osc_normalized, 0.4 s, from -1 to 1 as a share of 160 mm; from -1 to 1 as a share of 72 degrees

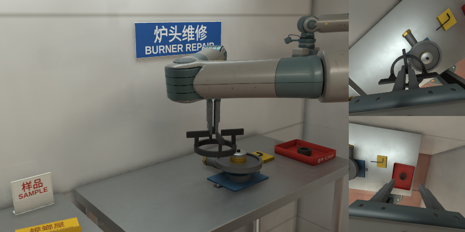R 587 -277 288, 0 0 -100, 0 -100 0, 84. L 598 238 193, 1 0 -100, -49 -87 0, 9. Base. Camera -298 1096 559, 77 -59 -24, -61 -79 -2

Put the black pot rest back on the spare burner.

[-0.001, -0.005, -0.001, 0.000, 0.000, 0.000, -0.31, -0.078, -0.488, -0.124, 0.000, 0.003, -0.151, 1.00, 0.000, 0.000, 0.000]
